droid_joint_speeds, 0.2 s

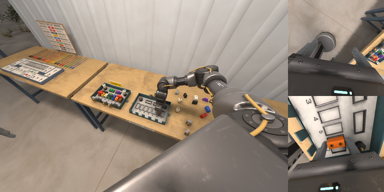R joints 67 47 -100 90 -63 -16 91, 469 -365 39, 0 0 -100, 64 -77 0, 59. L joints 132 52 -127 124 -74 19 -147, 429 371 373, 0 0 -100, 84 -54 0, 110. Torso joints 914. Base. Head -28 49. Camera 119 -37 757, 58 -31 -75, -48 -88 0

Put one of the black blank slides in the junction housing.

[0.04, 0.04, 0.02, 0.08, -0.06, 0.00, 0.04, 0.41, 0.00, 0.00, 0.00, 0.00, 0.00, 0.00, 0.00, 0.00, 0.000, 0.000, 0.000, 0.00, 0.00, 0.00]
